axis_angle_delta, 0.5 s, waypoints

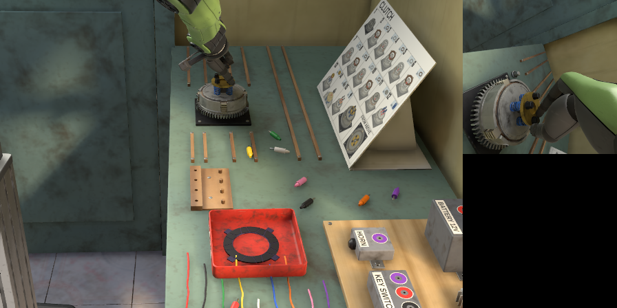R 351 -537 107, 23 -49 -84, 93 38 3, 5, tips 15 32 124, 15 62 126, 6 43 74, -10 40 66. Base. Camera -1148 -604 814, 85 3 -53, 5 -100 3

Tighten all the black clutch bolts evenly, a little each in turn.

position: 0.2 0.0 0.1; rotation: 0.16 0.03 -0.99 21.6; gripper: 0.0; thumb: 0.2 1.9 -0.6; index: 0.4 -2.1 -0.7; middle: 0.0 0.0 -0.3; ring: 0.0 0.0 -0.3
base: 0.0 0.0 0.0
